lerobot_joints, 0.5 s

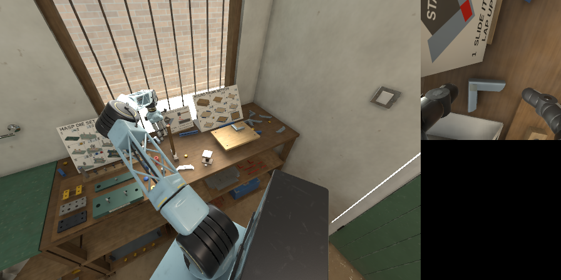R joints 13 67 -51 62 49 71 142, 764 -498 94, -1 0 -100, -94 35 1, 89, tips 0 -57 176, 30 125 157, 0 54 178, -30 125 157. Torso joints 469. Base. Head -61 42. Camera -20 130 847, 36 -65 -67, -88 -48 0
{"j1.pos": 12.5, "j2.pos": 67.0, "j3.pos": -50.6, "j4.pos": 62.3, "j5.pos": 48.5, "j6.pos": 71.0, "j7.pos": 141.8, "grip.pos": 58, "thumb_x.pos": 0.0, "thumb_y.pos": -57.4, "thumb_z.pos": 176.0, "index_x.pos": 30.3, "index_y.pos": 124.9, "index_z.pos": 156.9, "middle_x.pos": 0.0, "middle_y.pos": 54.5, "middle_z.pos": 178.0, "ring_x.pos": -30.3, "ring_y.pos": 124.6, "ring_z.pos": 156.8, "t1.pos": 468.9, "forward.pos": 0.0, "left.pos": 0.0, "turn_left.pos": 0.0, "pan.pos": -61.3, "tilt.pos": 42.3}

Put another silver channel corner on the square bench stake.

{"j1.pos": 12.5, "j2.pos": 68.6, "j3.pos": -49.7, "j4.pos": 62.8, "j5.pos": 49.6, "j6.pos": 68.4, "j7.pos": 143.0, "grip.pos": 58, "thumb_x.pos": 0.0, "thumb_y.pos": -57.0, "thumb_z.pos": 176.0, "index_x.pos": 30.3, "index_y.pos": 124.9, "index_z.pos": 157.0, "middle_x.pos": 0.0, "middle_y.pos": 55.5, "middle_z.pos": 178.0, "ring_x.pos": -30.3, "ring_y.pos": 125.0, "ring_z.pos": 156.4, "t1.pos": 469.0, "forward.pos": 0.2, "left.pos": 0.0, "turn_left.pos": 0.0, "pan.pos": -61.2, "tilt.pos": 42.3}
